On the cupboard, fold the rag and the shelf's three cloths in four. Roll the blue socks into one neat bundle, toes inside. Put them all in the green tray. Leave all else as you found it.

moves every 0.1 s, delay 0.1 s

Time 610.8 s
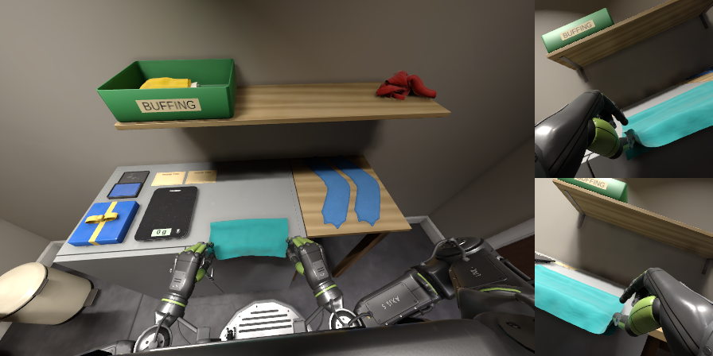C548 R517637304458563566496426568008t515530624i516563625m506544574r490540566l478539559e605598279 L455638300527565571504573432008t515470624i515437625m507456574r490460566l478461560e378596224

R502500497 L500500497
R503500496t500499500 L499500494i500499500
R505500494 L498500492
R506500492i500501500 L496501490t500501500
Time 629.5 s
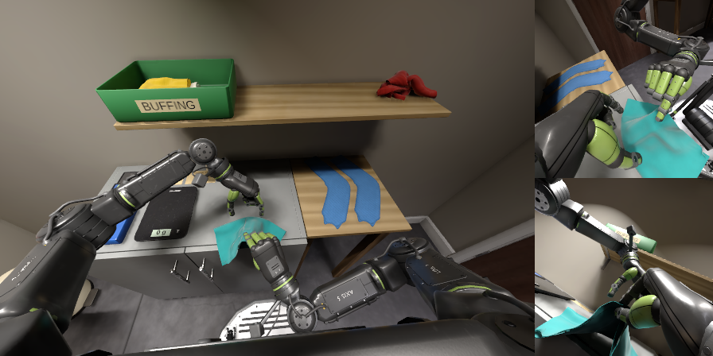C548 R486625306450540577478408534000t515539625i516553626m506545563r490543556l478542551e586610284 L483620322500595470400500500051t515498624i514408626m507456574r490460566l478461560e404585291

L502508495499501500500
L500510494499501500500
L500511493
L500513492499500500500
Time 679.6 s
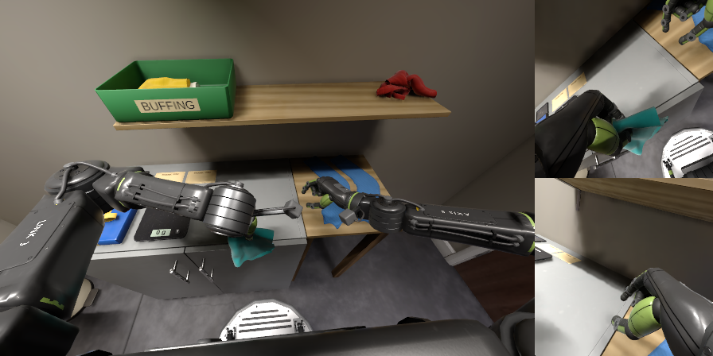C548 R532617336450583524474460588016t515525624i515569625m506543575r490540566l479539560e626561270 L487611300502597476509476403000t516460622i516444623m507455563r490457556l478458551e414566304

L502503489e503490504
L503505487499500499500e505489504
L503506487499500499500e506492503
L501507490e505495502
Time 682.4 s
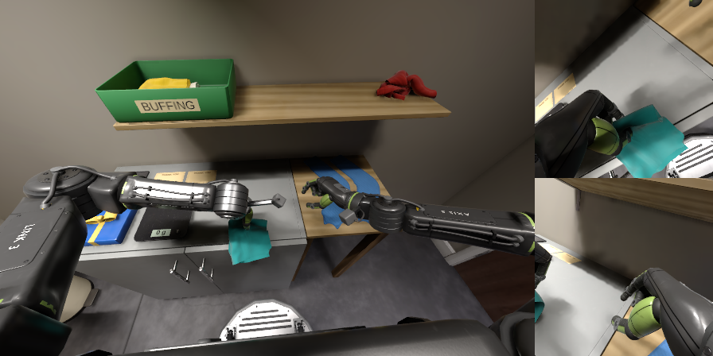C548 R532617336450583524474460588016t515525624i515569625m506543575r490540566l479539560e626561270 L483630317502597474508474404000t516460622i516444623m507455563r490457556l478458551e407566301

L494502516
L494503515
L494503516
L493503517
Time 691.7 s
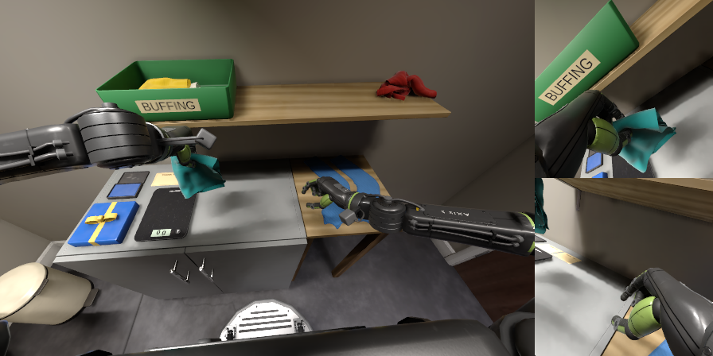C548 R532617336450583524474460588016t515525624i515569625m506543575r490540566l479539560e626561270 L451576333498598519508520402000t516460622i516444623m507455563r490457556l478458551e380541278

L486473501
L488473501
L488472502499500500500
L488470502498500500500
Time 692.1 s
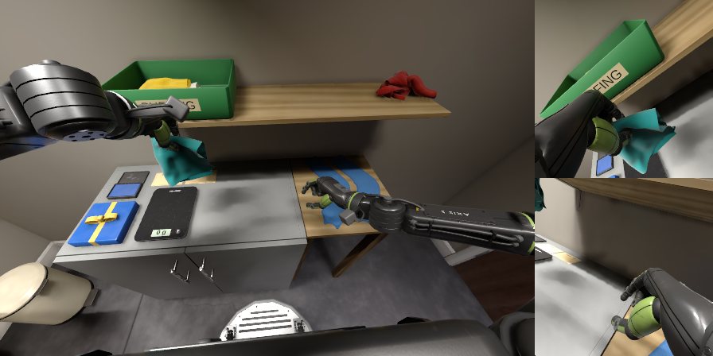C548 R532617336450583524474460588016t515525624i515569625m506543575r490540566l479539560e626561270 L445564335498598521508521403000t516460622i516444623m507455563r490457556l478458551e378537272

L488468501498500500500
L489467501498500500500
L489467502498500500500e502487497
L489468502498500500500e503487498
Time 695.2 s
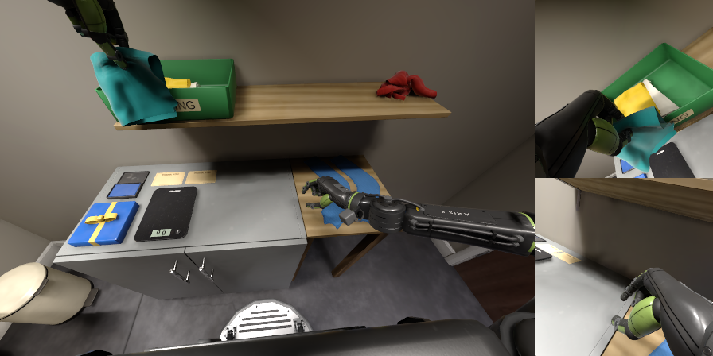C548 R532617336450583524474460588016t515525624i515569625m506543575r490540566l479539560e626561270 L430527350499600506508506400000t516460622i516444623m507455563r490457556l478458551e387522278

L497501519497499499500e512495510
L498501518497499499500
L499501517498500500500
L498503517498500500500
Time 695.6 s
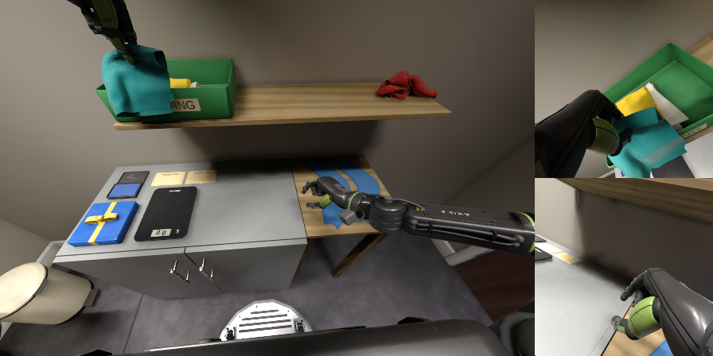C548 R532616336450583524474460588016t515525624i515569625m506543575r490540566l479539560e626561270 L429528360500600500509500400000t516460622i516444623m507455563r490457556l478458551e392520283

L498504517498500500500
L498503516498500500500
R500499499 L498503515498500500500
L498504515498500500500
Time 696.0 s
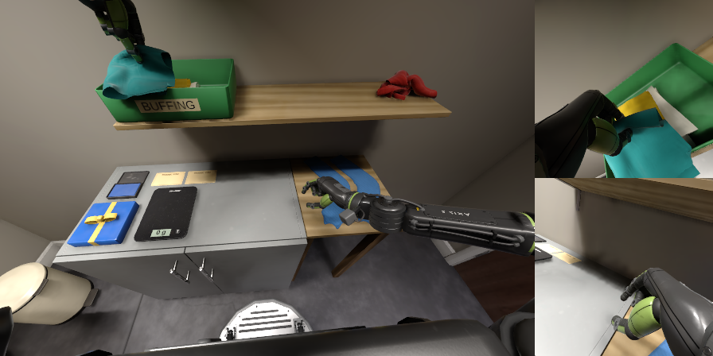C548 R532617336450583524474460588016t515525624i515569625m506543575r490540566l479539560e626561270 L428530367500600496509496400000t516460622i516444623m507455563r490457556l478458551e398520287

L499505514498500500500
L499505513498500500500
L498505513
L498506514499500500500
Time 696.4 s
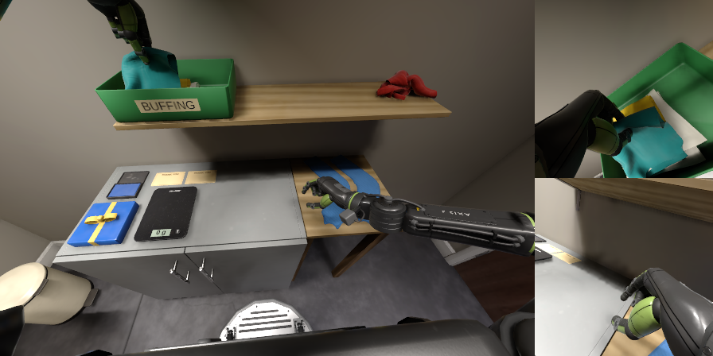C548 R532617336450583524474460588016t515525624i515569625m506543575r490540566l479539560e626561269 L428532373500600493508493401000t516460622i516444623m507455563r490457556l478458551e404520292

L498508514498500500500
L498510514
L498510513499500500500
L498509512499500500500
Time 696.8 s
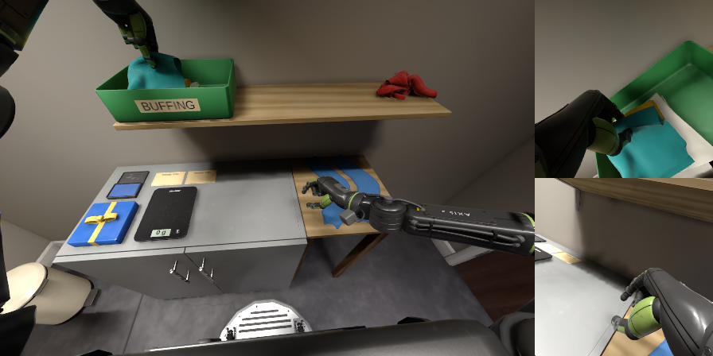C548 R532617336450583524474460588016t515525624i515569625m506543575r490540566l479539560e626561269 L427537381500599490508490401000t516460622i516444623m507455563r490457556l478458551e411520296

L499508511499500500500
L499507508
L499505505
L498503503500500500500
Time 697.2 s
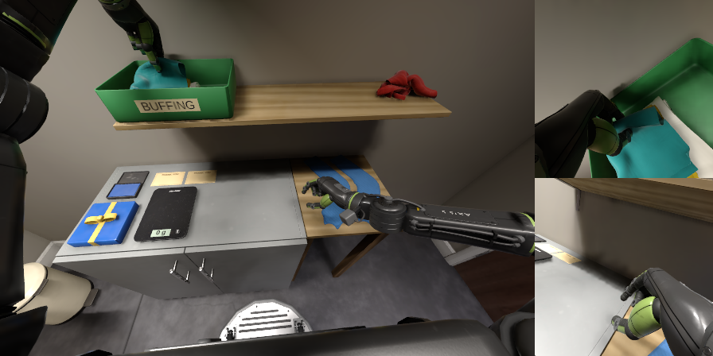C548 R532617336450583524474460588016t515525624i515569625m506543575r490540566l479539560e626561269 L427541385501599488508488401000t516460622i516444623m507455563r490457556l478458551e417521299

hold
hold
hold
hold
hold
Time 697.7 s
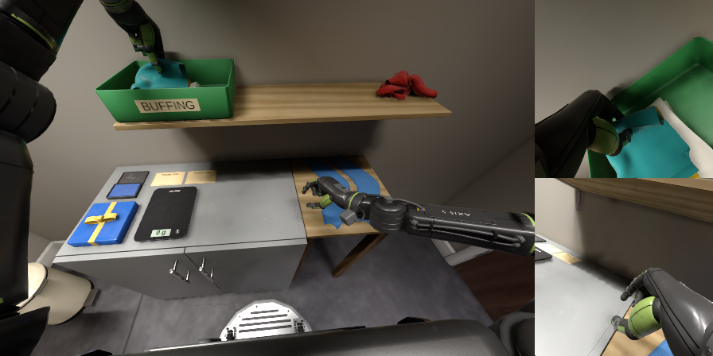C548 R532617336450583524474460588016t515525624i515569625m506543575r490540566l479539560e626561269 L427542387501599488508488401000t516460622i516444623m507455563r490457556l478458551e419521300

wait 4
L500500499
L499502499
L499502499501500500500
L499502500502499500500
L499501500502499500500
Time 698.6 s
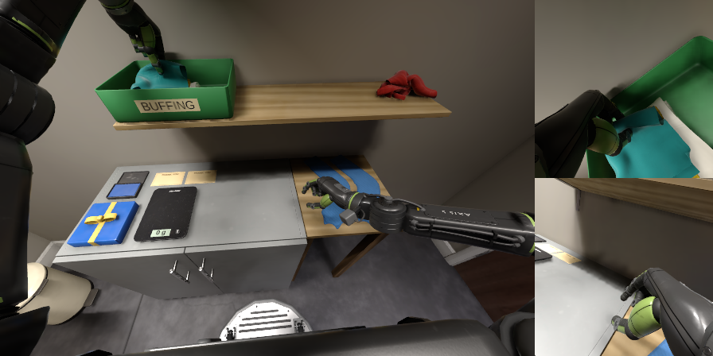C548 R532617336450583524474460588016t515525624i515569625m506543575r490540566l479539560e626561269 L427542387501599489508489401000t516460622i516444623m507455563r490457556l478458551e418522300

L499500500503500500500
L499499500504500500500
L499499501504500500500
L499499501505500500500t500500501i500501500m500500502r500501502l500501501
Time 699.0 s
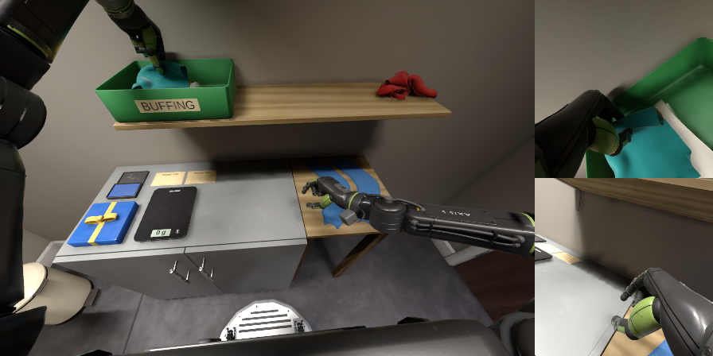C548 R532617336450583524474460588016t515525624i515569625m506543575r490540566l479539560e626561269 L427543388500600493509493401000t516460622i516444623m507455563r490457556l478458551e415523299

L499498501505500500500t499507502i499495502m500502507r500501504l501502505
L499498501505500500500t499512502i499491502m500501510r500503507l501503506e491501495
L499499501505500500500t500513502i499489502r500502507l500501506
L499498500505501501500t500509501m500500505l500500504
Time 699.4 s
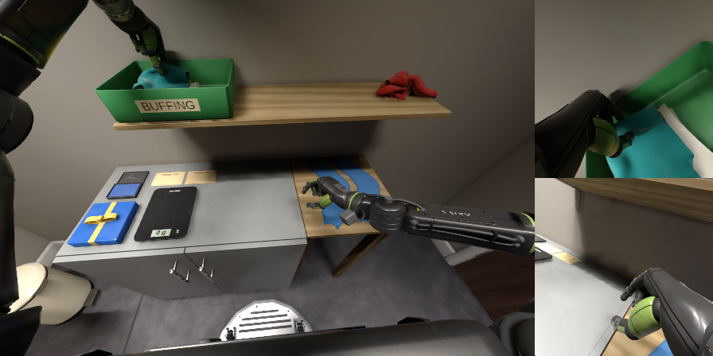C548 R532617336450583524474460588016t515525624i515569625m506543575r490540566l479539560e626561269 L427543390500600501509501400006t515468624i516437625m507457571r490459562l479461556e410524298

L499498500505501500500t500506500i500495500
L500498500504500500500t500505500i500496500r500500502
L499498499503500500500l500500501
L500496498503500500500
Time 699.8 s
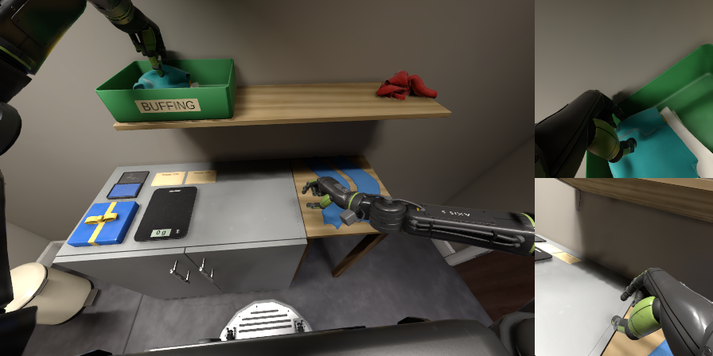C548 R532617336450583524474460588016t515525624i515569625m506543575r490540566l479539560e626561269 L426542390499600507508507401018t515477624i515430625m507457574r490460566l479461559e407526296

L500494498i500499500
L499490497501500500500
L499487497502500500500
L499484497
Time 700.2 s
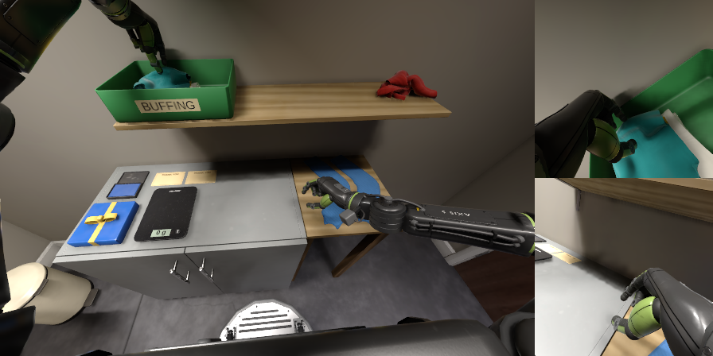C548 R532617336450583524474460588016t515525624i515569625m506543575r490540566l479539560e626561269 L427539390499599510508510401020t515478624i515429625m507457574r490460566l478461560e406525295

L500483496501500500500
L500483496501500500500
L500483496
L500484495501500501500
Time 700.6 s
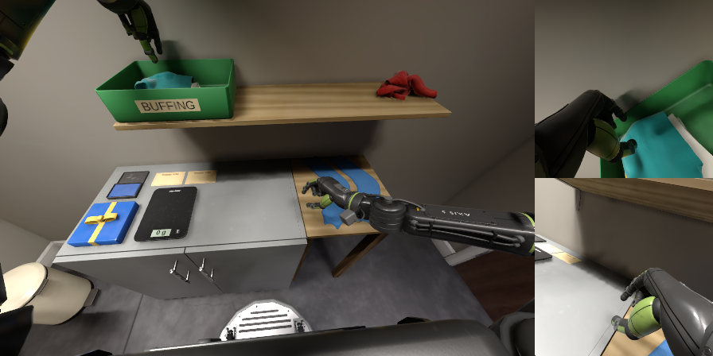C548 R532617336450583524474460588016t515525624i515569625m506543575r490540566l479539560e626561269 L426532389499599512509512401020t515478624i515429625m507457574r490460566l478461560e407522295

L500485495502500501500
L500486492502500500500
L501488489502500500500
L502489484503500500500
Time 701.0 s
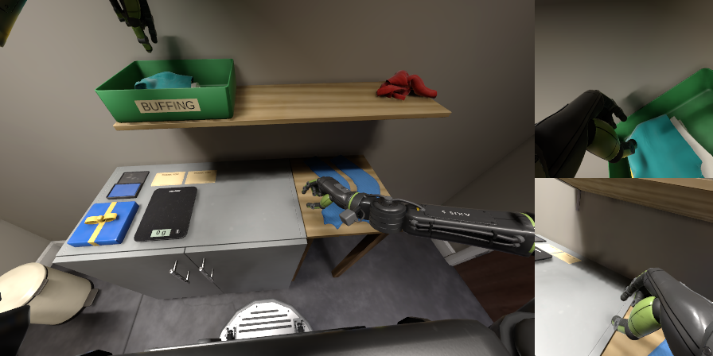C548 R532617336450583524474460588016t515525624i515569625m506543575r490540566l479539560e626561269 L427527388499599514508514401020t515478624i515429625m507457574r490460566l478461560e408519294

L503488479503500500500e484496488
L504488476503500500500e484495486
L505489475503500500500
L505490474502500500500
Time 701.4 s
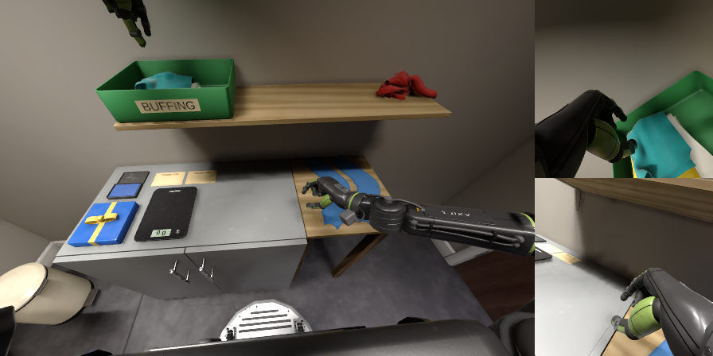C548 R532617336450583524474460588016t515525624i515569625m506543575r490540566l479539560e626561269 L429522378498598519508519402020t515478624i515429625m507457574r490460566l478461560e401518289

L505490474502500500500
L505491477502500500500
L504493480502500500500
L502495485
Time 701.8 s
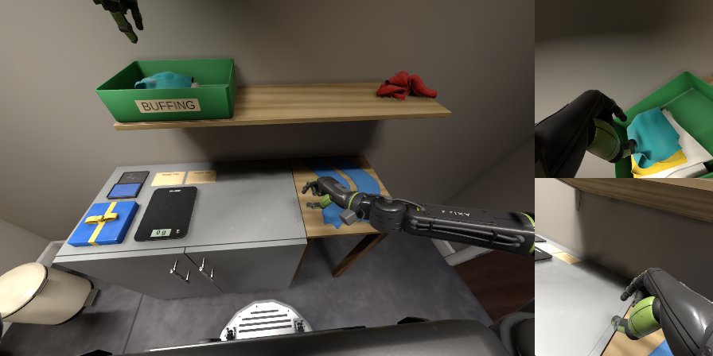C548 R532617336450583524474460588016t515525624i515569625m506543575r490540566l479539560e626561270 L431518369498597523509523403020t515478624i515429625m507457574r490460566l478461560e395517284

L501497490
L501498495
hold
hold
hold
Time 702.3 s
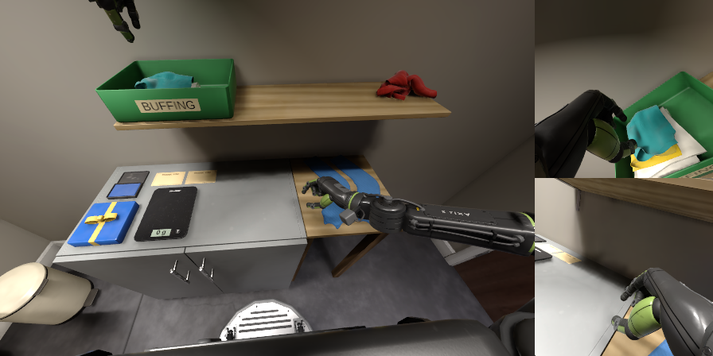C548 R532617336450583524474460588016t515525624i515569625m506543575r490540566l479539560e626561270 L432517365498597524509524403020t515478624i515429625m507457574r490460566l478461560e393517282

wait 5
L498500501500500501500t500502500i500498500
L496502503499500502500t500503500i500497500
L493506506497500503500
L491509509495499505500t500502500i500498500
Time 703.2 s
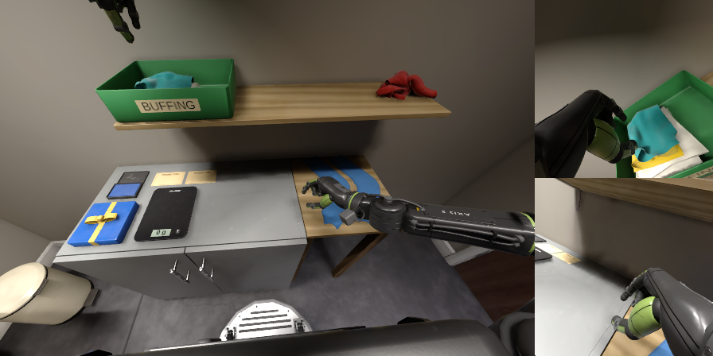C548 R532617336450583524474460588016t515525624i515569625m506543575r490540566l479539560e626561270 L431517366496597523508523403023t515479624i515427625m507457574r490460566l478461560e394517283

L489511512494499507500
L489512512494499507500t500502500i500498500
L489513512494499507500
L488513511494499508500t500502500i499498500
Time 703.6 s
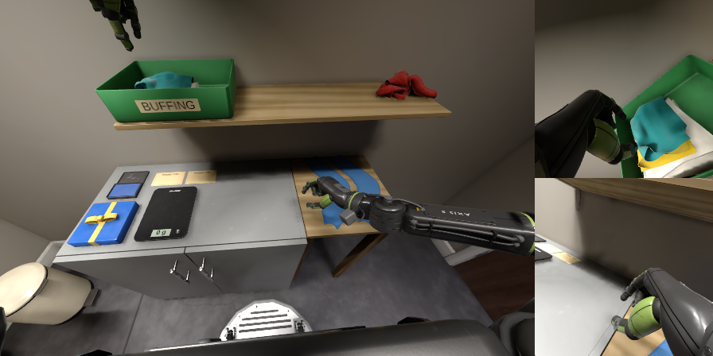C548 R532617336450583524474460588016t515525624i515569625m506543575r490540566l479539560e626561270 L426522371487598514508515401026t515481624i515425625m507457574r490460566l478461560e398517286

L490512509495499507500
L492512507496499507500i500499500
L494512505496499506500e507499504
L495511503497499506500
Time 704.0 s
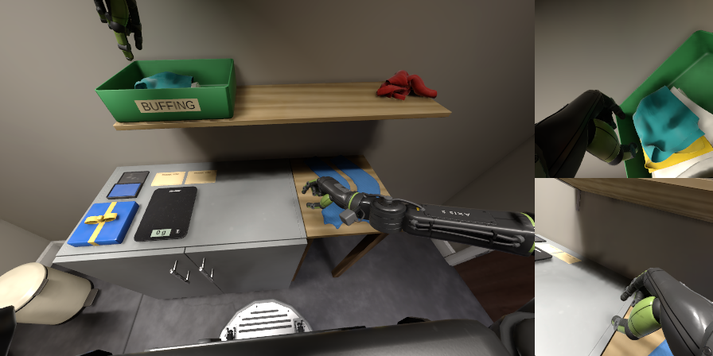C548 R532617336450583524474460588016t515525624i515569625m506543575r490540566l479539560e626561269 L422528375478597506508508401028t515483624i515423625m507457574r490460566l478461560e402518289

L496511501497500506500
L496513501497500505500
L496512502497500505500
L497510501498500505500
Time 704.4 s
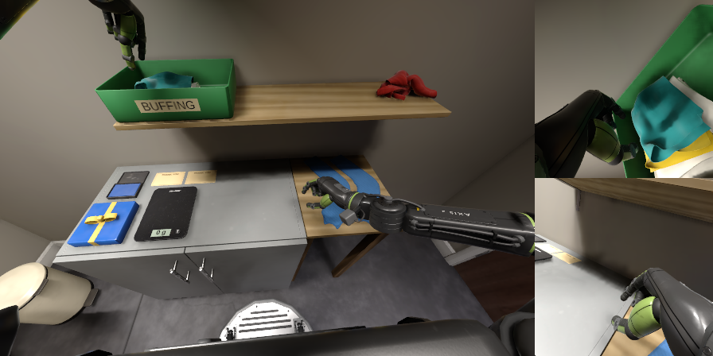C548 R532617336450583524474460588016t515525624i515569625m506543575r490540566l479539560e626561269 L420534377468595500508503400029t515483624i515423625m507457574r490460566l478461560e404518291

L498507500498500503500
L498504499499500502500
L499502499
hold
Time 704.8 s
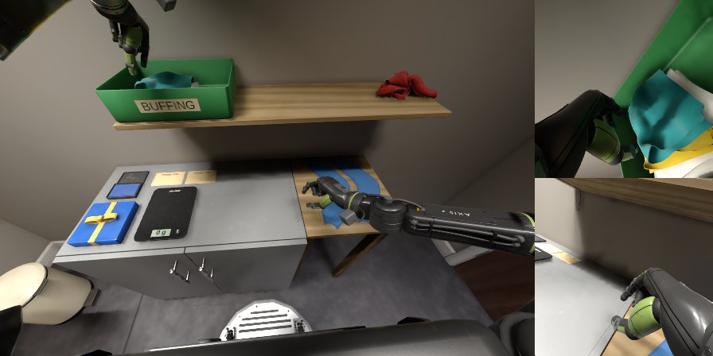C548 R532617336450583524474460588016t515525624i515569625m506543575r490540566l479539560e626561269 L419538378463593498507500400029t515483624i515423625m507457574r490460566l478461560e404519292

hold
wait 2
L500501498
L500503498
L500504499
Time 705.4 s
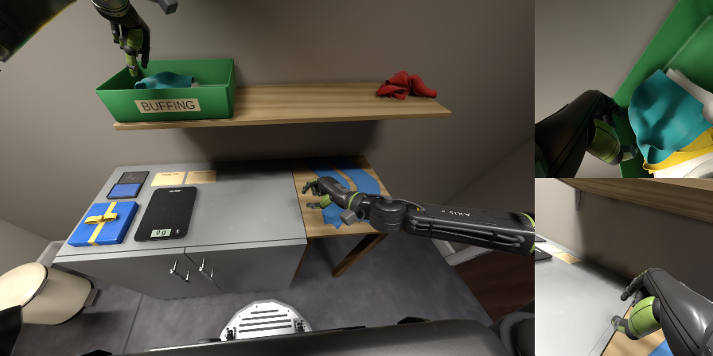C548 R532617336450583524474460588016t515525624i515569625m506543575r490540566l479539560e626561269 L419539378463593498507501400029t515483624i515423625m507457574r490460566l478461560e404520292

L501504499
L501504498
L500503498
L499503499
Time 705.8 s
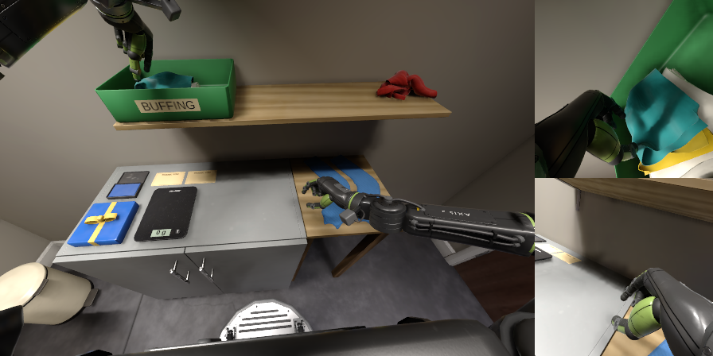C548 R532617336450583524474460588016t515525624i515569625m506543575r490540566l479539560e626561269 L419541377463593498507501400029t515483624i515423625m507457574r490460566l478461560e403521292

L500504499
L500504499
L499504499
L499503498
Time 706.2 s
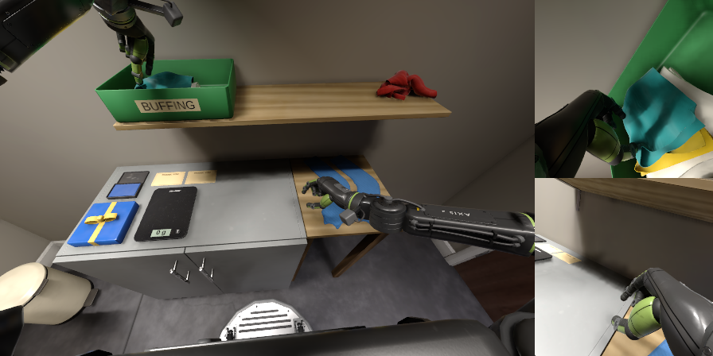C548 R532617336450583524474460588016t515525624i515569625m506543575r490540566l479539560e626561269 L419543378463593498507501400029t515483624i515423625m507457574r490460566l478461560e403522292

L500503498
L500503499
L499504499
L499504499
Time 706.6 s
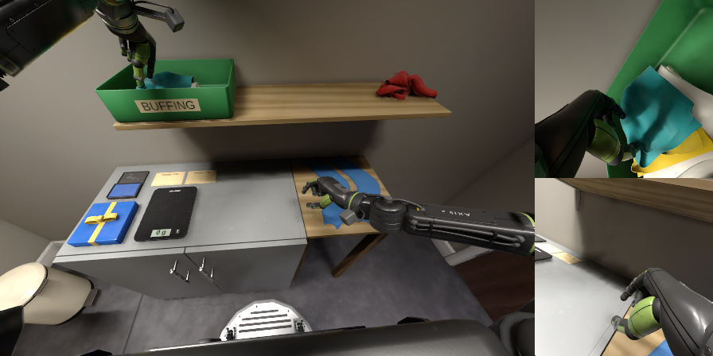C548 R532617336450583524474460588016t515525624i515569625m506543575r490540566l479539560e626561269 L419545377463593498508501400029t515483624i515423625m507457574r490460566l478461560e402523292

L499504499
L499503498
L499503498
L500504499
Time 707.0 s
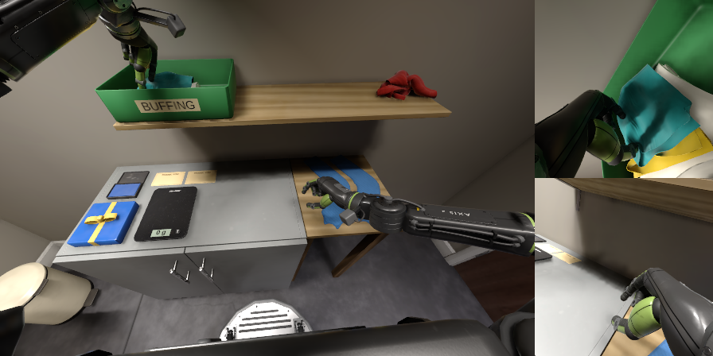C548 R532617336450583524474460588016t515525624i515569625m506543575r490540566l479539560e626561269 L419547377463593498507501400029t515483624i515423625m507457574r490460566l478461560e401524292

L500504499
L499503499
L499503499
L500504498
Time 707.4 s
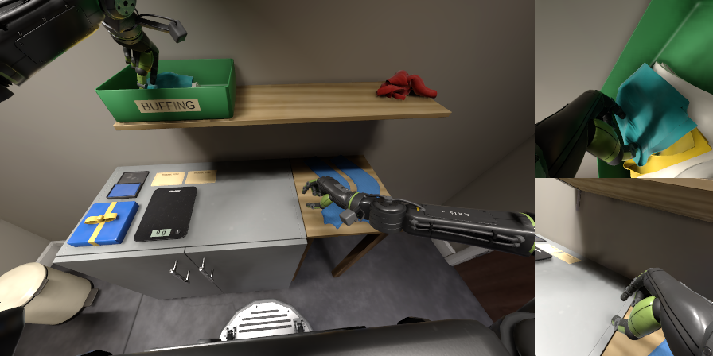C548 R532617336450583524474460588016t515525624i515569625m506543575r490540566l479539560e626561269 L419549378463593498507501400029t515483624i515423625m507457574r490460566l478461560e401525292

L500504498
L499503499t500501500
L499503499
L499504499
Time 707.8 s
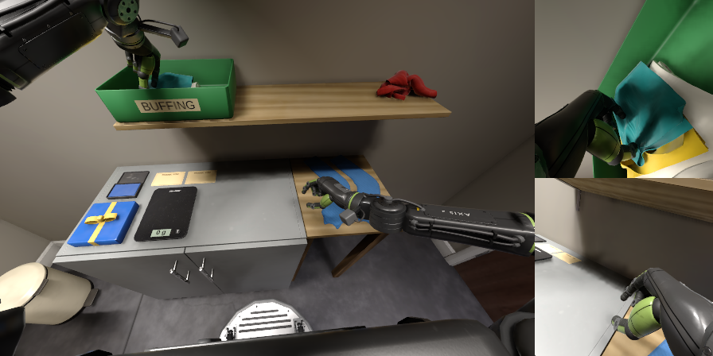C548 R532617336450583524474460588016t515525624i515569625m506543575r490540566l479539560e626561269 L419550377463593498508501400029t515483624i515423625m507457574r490460566l478461560e400525292

L499505499
L499505499t501501500
L499498499
hold
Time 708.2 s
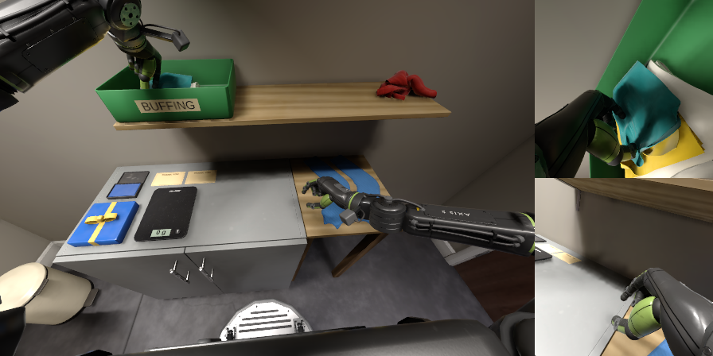C548 R532617336450583524474459588016t515525624i515569625m506543575r490540566l479539560e626561270 L419552378463593498507501400029t514484624i515423625m507457574r490460566l478461560e400526292

hold
hold
Lt501500501
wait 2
L499498498
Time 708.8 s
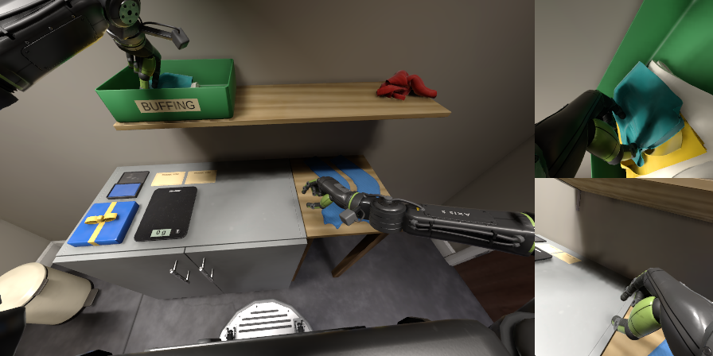C548 R532617336450583524474460588016t515525624i515569625m506543575r490540566l479539560e626561270 L419551378463593498508501400029t515484625i515423625m507457574r490460566l478461560e400526292

L500495498
L500490498
L501486498
L501482498t500500499
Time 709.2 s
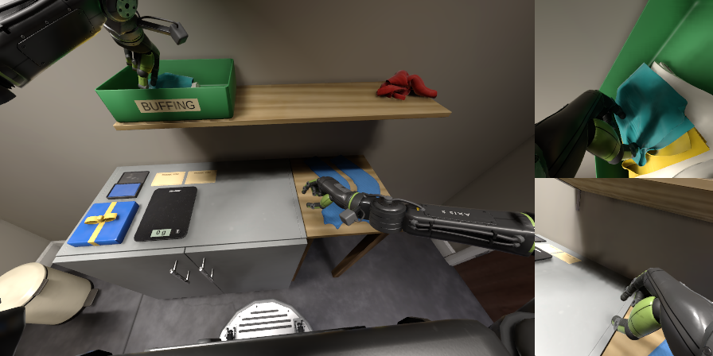C548 R532617336450583524474460588016t515525624i515569625m506543575r490540566l479539560e626561269 L420549377463593497508500400029t515484625i515423625m507457574r490460566l478461560e401525292

L502480499
L502480498
L502480498
L502481498
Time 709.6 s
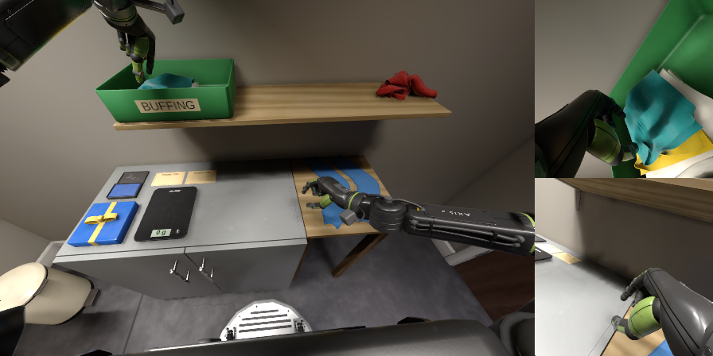C548 R532617336450583524474460588016t515525624i515569625m506543575r490540566l479539560e626561269 L420542377463593498507500400029t515484624i515423625m507457574r490460566l478461560e403522293

L502483498t500499500i500501500
L503484496501500499500
L504484493502500497500
L506484489504500495500
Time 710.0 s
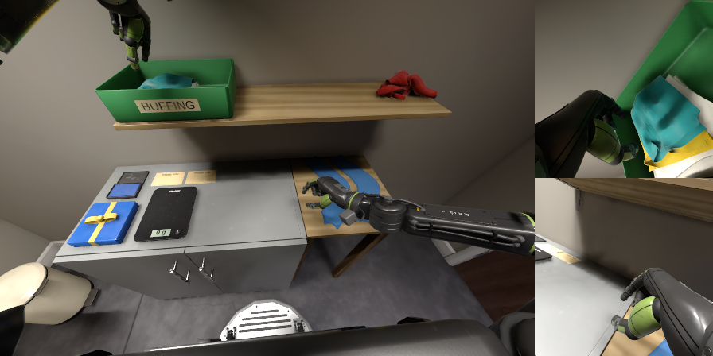C548 R532617336450583524474460588016t515525624i515569625m506543575r490540566l479539560e626561269 L422533376464593499507501400028t515483624i515423625m507457574r490460566l478461560e406518293

L507483486506501494500i500501500
L507483484507501492500t500495500i500506500m500500499r500500498l501500499e486496488
L508484483508501491500t499500500i500501500m499500500r500500499l501500500
L509485482508501491500t499500500r500500501
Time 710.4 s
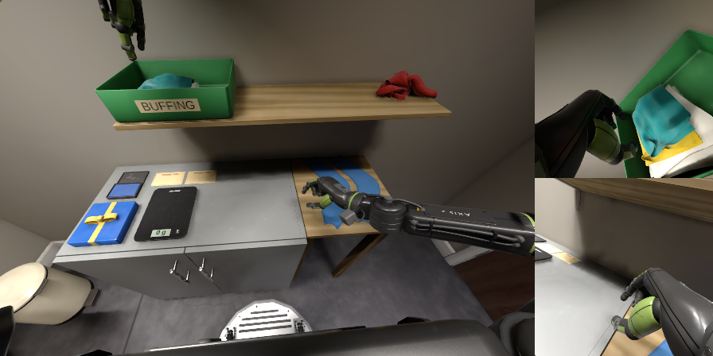C548 R532617336450583524474460588016t515525624i515569625m506543575r490540566l479539560e626561269 L426526371474596508507510401024t515481624i515427625m507457574r490460565l479461559e402517289

L509486482508501491500t500501500i500498500r500500501
L508488484507501491500
L506490486506501492500i500501500
L504493490504501495500t500499500
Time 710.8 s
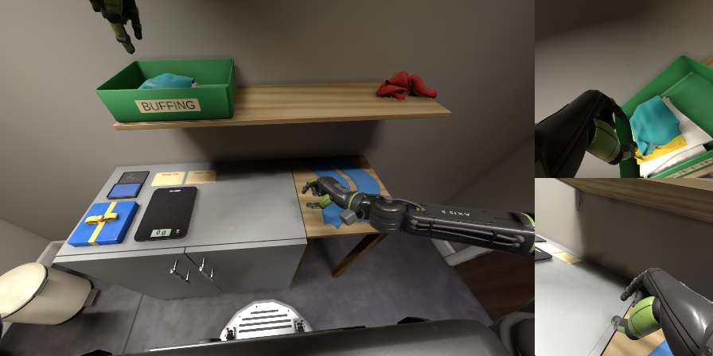C548 R532617336450583524474460588016t515525624i515569625m506543575r490540566l479539560e626561270 L430521365487597520508521402026t515481624i515425625m506457574r490460566l479461560e395517284

L503495493503501497500
hold
L500499498500500499500
hold
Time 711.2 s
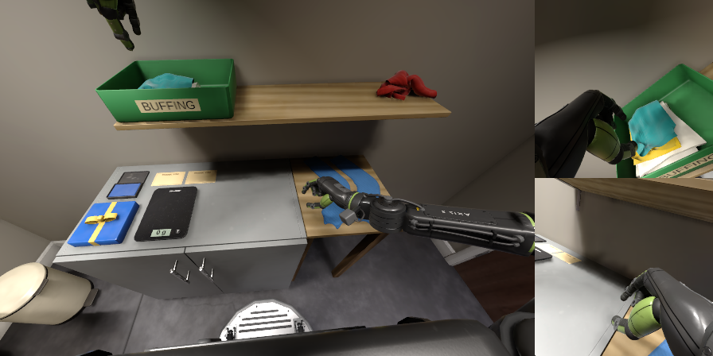C548 R532617336450583524474460588016t515525624i515569625m506543575r490540566l479539560e626561270 L432519363491597523508524403024t515481624i515426625m506457574r490460566l479461560e393518282

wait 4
L500499499
hold
hold
R500495500500501499500
R501491501499501498500
R501485502498502497500
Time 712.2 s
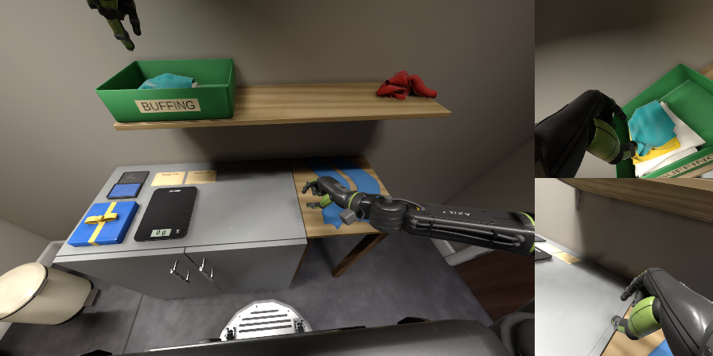C548 R532616336451584524474460588016t515525624i515569625m506543575r490540566l479539560e626561270 L432519363491597523508524403024t515481624i515426625m506457574r490460566l479461560e393518282

R502478503498504496500
R503472504497505494500
R503469505496505493500
R503465506497506492500
